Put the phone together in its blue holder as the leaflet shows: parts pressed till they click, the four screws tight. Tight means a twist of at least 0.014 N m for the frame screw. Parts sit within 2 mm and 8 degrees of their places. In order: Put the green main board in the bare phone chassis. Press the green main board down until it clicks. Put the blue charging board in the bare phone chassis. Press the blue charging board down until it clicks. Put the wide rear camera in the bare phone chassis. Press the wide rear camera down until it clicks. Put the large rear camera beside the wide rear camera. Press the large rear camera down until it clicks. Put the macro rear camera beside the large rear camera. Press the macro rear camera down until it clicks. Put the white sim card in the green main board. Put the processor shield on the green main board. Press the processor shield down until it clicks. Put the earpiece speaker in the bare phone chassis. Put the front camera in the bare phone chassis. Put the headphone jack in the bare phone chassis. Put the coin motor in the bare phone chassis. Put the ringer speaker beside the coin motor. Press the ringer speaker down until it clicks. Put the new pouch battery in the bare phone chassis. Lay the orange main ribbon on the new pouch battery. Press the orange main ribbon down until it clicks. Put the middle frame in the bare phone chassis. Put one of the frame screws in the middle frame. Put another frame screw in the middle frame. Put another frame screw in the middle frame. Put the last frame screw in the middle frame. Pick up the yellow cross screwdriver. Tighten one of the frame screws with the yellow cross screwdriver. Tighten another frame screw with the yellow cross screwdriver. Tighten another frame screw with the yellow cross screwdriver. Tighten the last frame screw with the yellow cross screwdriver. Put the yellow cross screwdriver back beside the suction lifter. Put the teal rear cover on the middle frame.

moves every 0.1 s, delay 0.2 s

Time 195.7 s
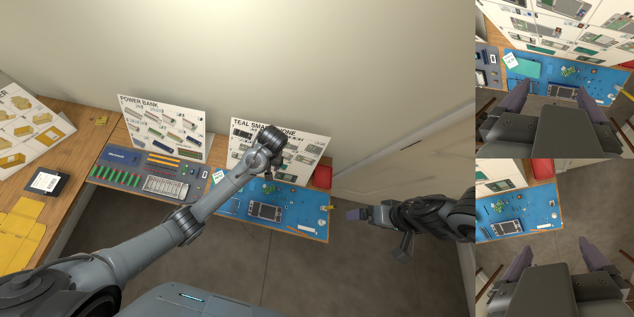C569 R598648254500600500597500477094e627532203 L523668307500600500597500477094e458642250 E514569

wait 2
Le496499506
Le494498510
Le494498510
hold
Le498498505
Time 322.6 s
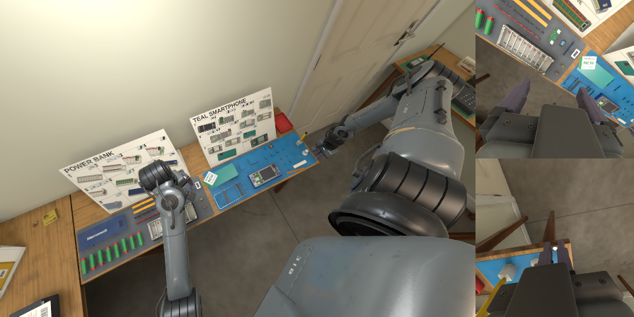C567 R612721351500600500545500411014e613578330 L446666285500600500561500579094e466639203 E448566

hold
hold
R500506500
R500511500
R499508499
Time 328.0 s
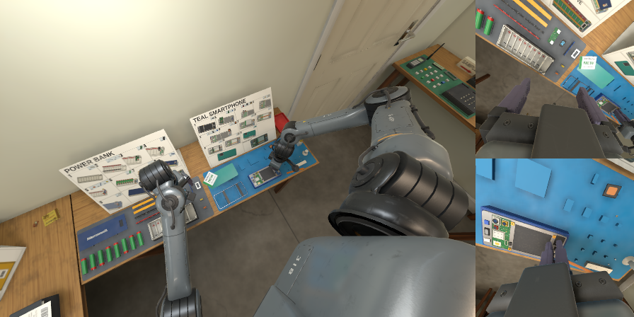C567 R549716332500600500554500584008e605596330 L446667285500600500561500579094e466639203 E448566

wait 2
R500504500
R500508500
R500507499
R500502499500500500506
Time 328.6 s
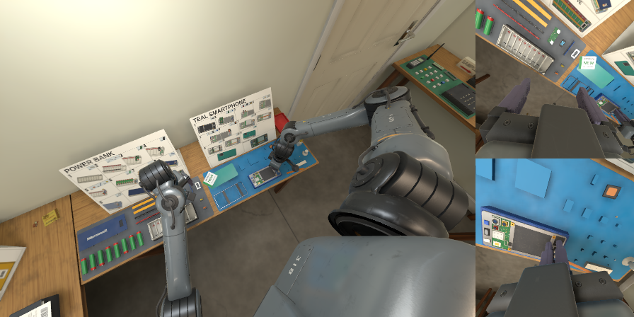C566 R549717332500600500554500584008e605597330 L446667285500600500561500579094e466639203 E448566

R500500500
hold
hold
hold
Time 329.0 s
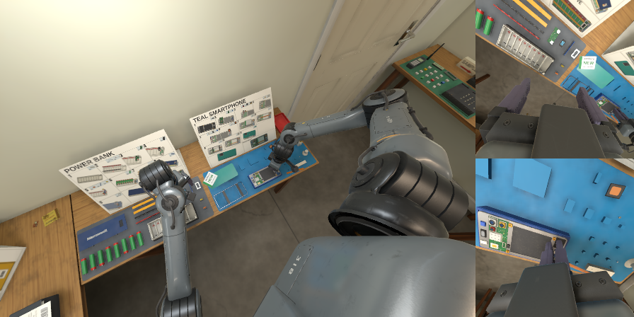C566 R548718332500600500554500584014e604598329 L446667285500600500561500579094e466639203 E448566

hold
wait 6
R500494502500499500500
R500488505500495499510
R499489516499484498500
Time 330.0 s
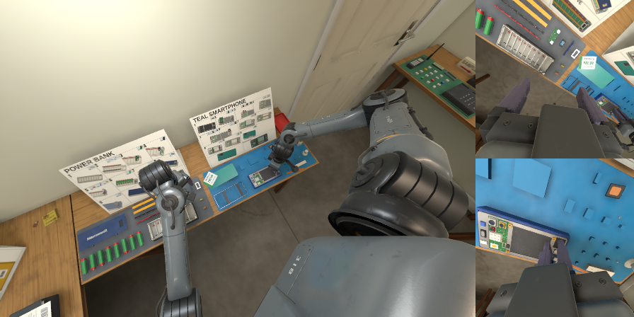C566 R549716332500600500553500585014e605597330 L446667285500600500561500579094e466639203 E448566

R497493527499473497500
R497498534499467497500
R497501536500464496500
R497503537501462496500
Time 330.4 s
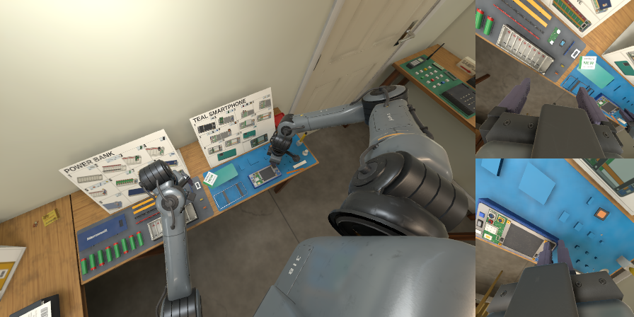C566 R548714344505600500514499599024e602597332 L446667285500600500561500579094e466639203 E448566

R497503537501463496500
R497506535501465496500
R498509531502469497500
R498512521502478498500
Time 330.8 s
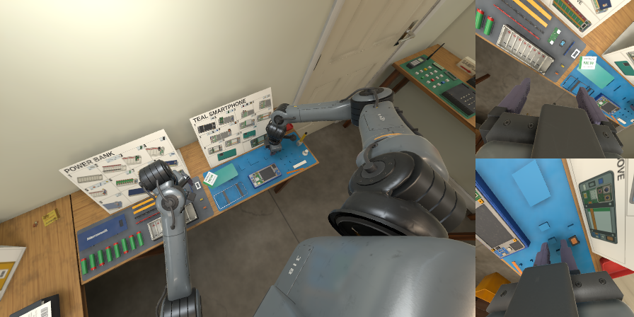C567 R546715358509600504465499594024e595601334 L446667285500600500561500579094e466639203 E448566

R499513511501487499500
R500508505501494500500
hold
hold
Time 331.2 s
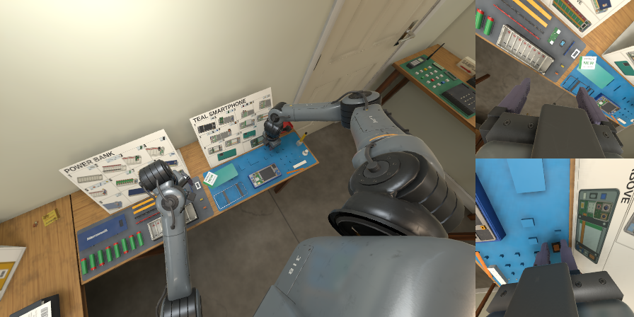C566 R546720365509599508445498583024e591603334 L446667285500600500561500579094e466639203 E448566

hold
R499500500
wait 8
R500506500500501499500
R500511500499501498500
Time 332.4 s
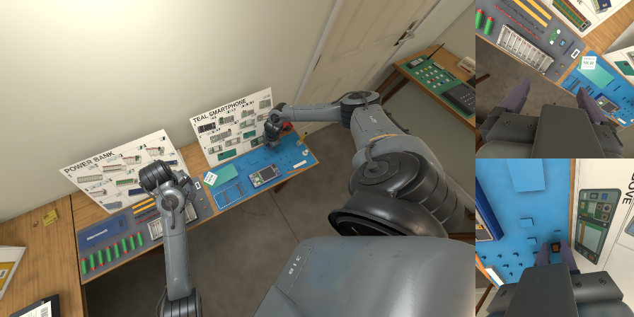C566 R546720365509599508445498583024e591603334 L446667285500600500561500579094e466639203 E448566

R500508499
R500503500
hold
R500500500
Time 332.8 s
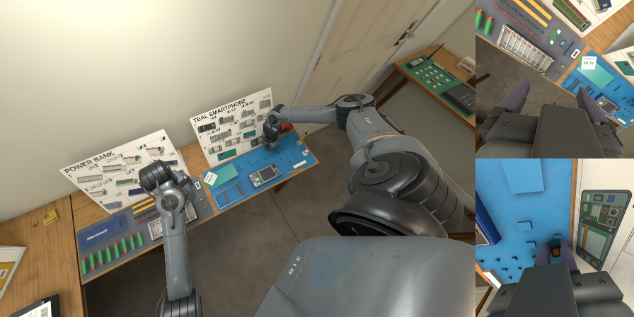C567 R546723365511599507445500584024e589606333 L446667285500600500561500579094e466639203 E448566

R499500500500501500491
R500500500
hold
hold
